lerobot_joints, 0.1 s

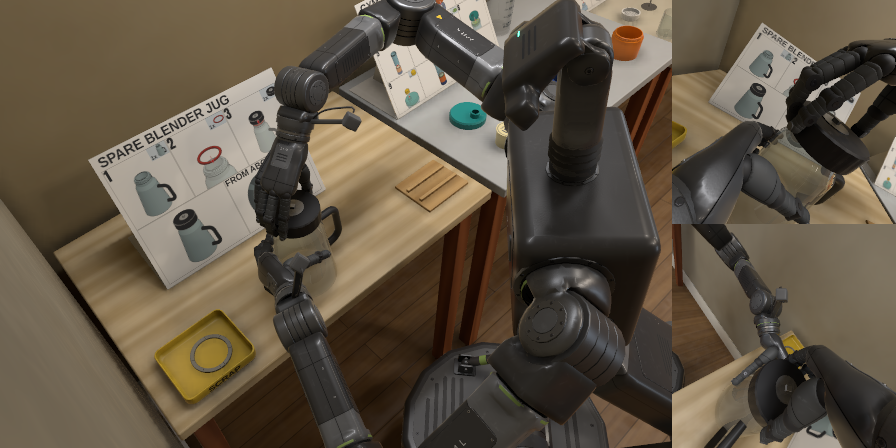R joints 116 41 -99 105 112 -53 -13, 471 -61 187, 0 0 -100, 30 95 0, 94, tips 14 -9 124, 21 102 125, 4 99 125, -13 94 122, -28 95 107. L joints 53 37 -60 108 70 -27 63, 477 -51 100, -23 -91 -36, -97 24 0, 96, tips 15 14 122, 21 -107 124, 4 -105 126, -12 -105 122, -28 -95 107. Torso joints 207. Base. Camera 233 613 940, 16 -65 -75, -99 -15 -8
{"right_j1.pos": 116.1, "right_j2.pos": 41.0, "right_j3.pos": -99.3, "right_j4.pos": 104.6, "right_j5.pos": 111.8, "right_j6.pos": -53.3, "right_j7.pos": -13.0, "right_grip.pos": 98, "right_thumb_x.pos": 14.4, "right_thumb_y.pos": -8.7, "right_thumb_z.pos": 123.9, "right_index_x.pos": 21.1, "right_index_y.pos": 102.0, "right_index_z.pos": 125.2, "right_middle_x.pos": 3.8, "right_middle_y.pos": 99.0, "right_middle_z.pos": 125.2, "right_ring_x.pos": -12.8, "right_ring_y.pos": 93.7, "right_ring_z.pos": 121.7, "right_little_x.pos": -27.8, "right_little_y.pos": 95.4, "right_little_z.pos": 106.9, "left_j1.pos": 53.3, "left_j2.pos": 36.6, "left_j3.pos": -60.3, "left_j4.pos": 107.6, "left_j5.pos": 70.5, "left_j6.pos": -26.8, "left_j7.pos": 63.2, "left_grip.pos": 100, "left_thumb_x.pos": 14.8, "left_thumb_y.pos": 13.7, "left_thumb_z.pos": 122.5, "left_index_x.pos": 20.8, "left_index_y.pos": -106.7, "left_index_z.pos": 123.8, "left_middle_x.pos": 4.2, "left_middle_y.pos": -105.1, "left_middle_z.pos": 125.8, "left_ring_x.pos": -12.0, "left_ring_y.pos": -105.3, "left_ring_z.pos": 121.7, "left_little_x.pos": -28.1, "left_little_y.pos": -95.2, "left_little_z.pos": 106.9, "t1.pos": 207.0, "forward.pos": 0.0, "left.pos": 0.0, "turn_left.pos": 0.0}

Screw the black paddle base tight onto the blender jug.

{"right_j1.pos": 124.5, "right_j2.pos": 40.2, "right_j3.pos": -107.9, "right_j4.pos": 112.6, "right_j5.pos": 94.4, "right_j6.pos": -48.1, "right_j7.pos": 24.3, "right_grip.pos": 83, "right_thumb_x.pos": 15.3, "right_thumb_y.pos": 25.6, "right_thumb_z.pos": 126.8, "right_index_x.pos": 20.2, "right_index_y.pos": 85.1, "right_index_z.pos": 129.2, "right_middle_x.pos": 3.8, "right_middle_y.pos": 85.3, "right_middle_z.pos": 124.4, "right_ring_x.pos": -12.7, "right_ring_y.pos": 91.8, "right_ring_z.pos": 121.6, "right_little_x.pos": -27.8, "right_little_y.pos": 95.0, "right_little_z.pos": 106.7, "left_j1.pos": 53.5, "left_j2.pos": 36.4, "left_j3.pos": -60.4, "left_j4.pos": 107.6, "left_j5.pos": 70.5, "left_j6.pos": -27.0, "left_j7.pos": 63.4, "left_grip.pos": 93, "left_thumb_x.pos": 14.0, "left_thumb_y.pos": -21.7, "left_thumb_z.pos": 127.6, "left_index_x.pos": 20.7, "left_index_y.pos": -91.4, "left_index_z.pos": 128.2, "left_middle_x.pos": 5.0, "left_middle_y.pos": -89.6, "left_middle_z.pos": 126.9, "left_ring_x.pos": -12.0, "left_ring_y.pos": -99.3, "left_ring_z.pos": 123.2, "left_little_x.pos": -28.4, "left_little_y.pos": -95.3, "left_little_z.pos": 106.5, "t1.pos": 206.3, "forward.pos": -0.2, "left.pos": 0.1, "turn_left.pos": 0.0}
